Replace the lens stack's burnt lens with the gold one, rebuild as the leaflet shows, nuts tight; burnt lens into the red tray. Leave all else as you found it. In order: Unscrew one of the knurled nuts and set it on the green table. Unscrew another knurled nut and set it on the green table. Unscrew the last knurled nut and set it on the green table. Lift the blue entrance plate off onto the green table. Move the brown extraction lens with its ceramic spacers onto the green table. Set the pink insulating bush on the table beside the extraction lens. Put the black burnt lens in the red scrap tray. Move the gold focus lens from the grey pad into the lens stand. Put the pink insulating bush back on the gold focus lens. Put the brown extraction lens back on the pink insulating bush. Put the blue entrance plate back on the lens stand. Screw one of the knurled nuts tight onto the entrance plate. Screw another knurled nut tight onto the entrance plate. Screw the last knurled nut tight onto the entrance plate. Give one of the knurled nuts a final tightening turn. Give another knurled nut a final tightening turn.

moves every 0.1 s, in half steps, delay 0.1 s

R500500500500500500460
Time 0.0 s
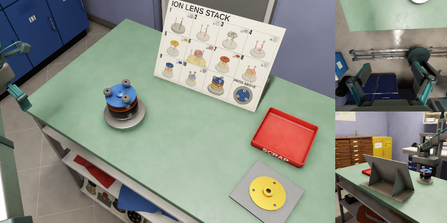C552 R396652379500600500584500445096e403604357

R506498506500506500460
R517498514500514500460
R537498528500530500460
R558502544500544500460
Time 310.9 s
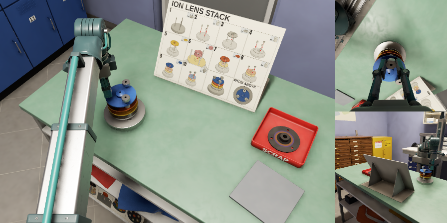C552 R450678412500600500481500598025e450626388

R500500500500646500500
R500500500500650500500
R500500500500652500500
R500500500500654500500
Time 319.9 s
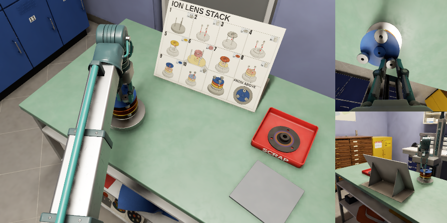C552 R466678405500600500596500473024e463627380

R500500500500614500500
R500500500500586500500
R500500500500564500500
R500500500500554500500
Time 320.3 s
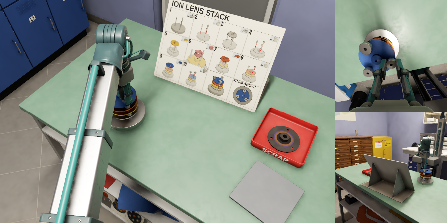C552 R466678405500600500565500424023e463627380

R500500500500550500500
R500500500500548500500
R500500500500548500500
R500500500500548500500
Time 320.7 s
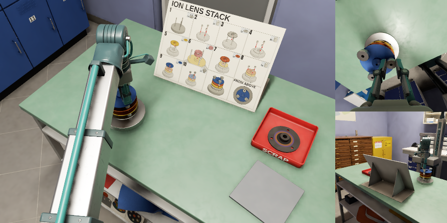C552 R466678405500600500542500409023e463627380

R500500500500548500500
R500500500500548500500
R500500500500548500500
R500500500500548500500
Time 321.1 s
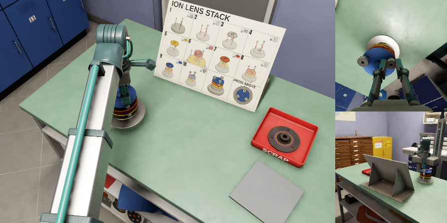C552 R466678405500600500518500402024e463627380

R500500500500540500500
R500500500500532500500
R500500500500524500500
R500500500500522500500
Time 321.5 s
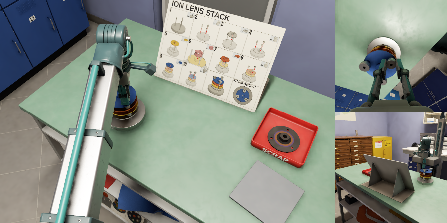C552 R466678405500600500498500400024e463627380

R500500500500520500500
R500500500500520500500
hold
R500500500500510500500
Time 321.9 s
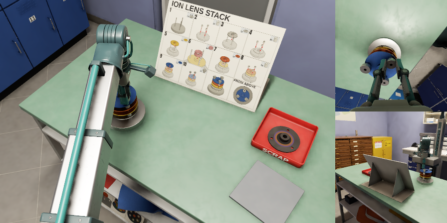C552 R466678405500600500488500401024e463627380

hold
hold
hold
R500500500500502500513
hold
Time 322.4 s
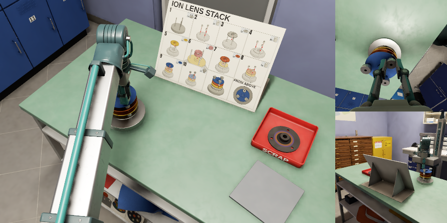C552 R466678405500600500486500401024e463627380

hold
hold
hold
hold
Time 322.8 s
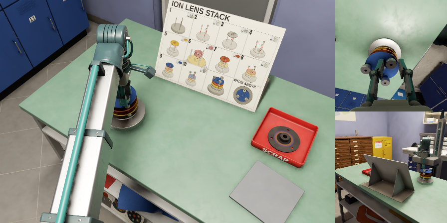C552 R466678405500600500485500401037e463627380

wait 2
R500484500
R499468499500496500540
R497458494500484500540
R494458489500470500540
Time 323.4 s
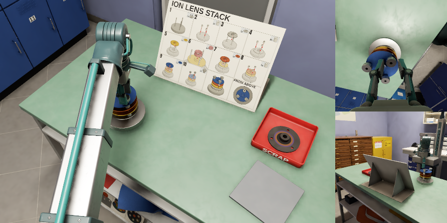C552 R465676405500600500486500401037e463625380

R492460483500458500540
R492460480500452500540
R490462479500452500540
R489462477500452500540
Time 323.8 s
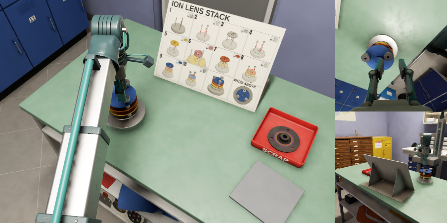C552 R464669402500600500508500400043e462620378

R487462476500450500540
R487464476500450500535
R487464476500450500500
R487464476500452500500
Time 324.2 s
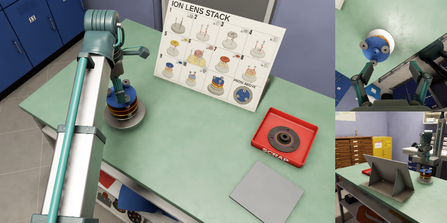C552 R462663398500600500535500406094e461614375

R487464473500452500500
R487466473500452500500
R487466473500452500500
R489470475499454501500
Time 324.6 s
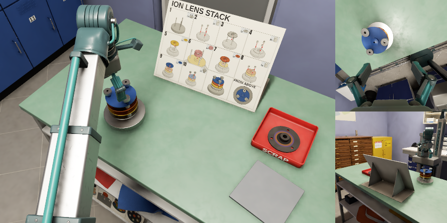C552 R460657394500600501558500419096e459609371

R490480479499462501500
R493488484500472500500
R496494490500484500500
R497498494
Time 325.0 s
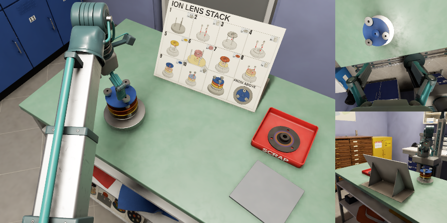C552 R459654391500600500574500432096e458606368

hold
hold
hold
hold
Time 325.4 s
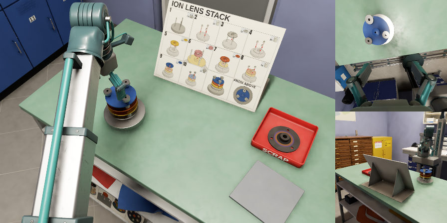C552 R459654390500600500575500434096e457606367

hold
hold
hold
hold
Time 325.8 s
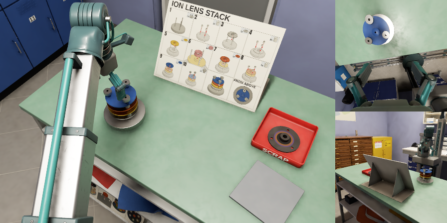C552 R459654390500600500575500434096e457606367

hold
hold
hold
hold
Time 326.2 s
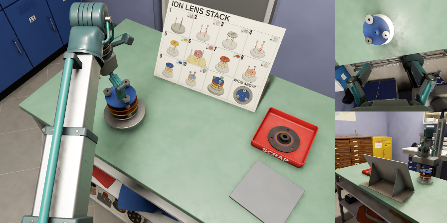C552 R459654390500600500575500434096e457606367

done
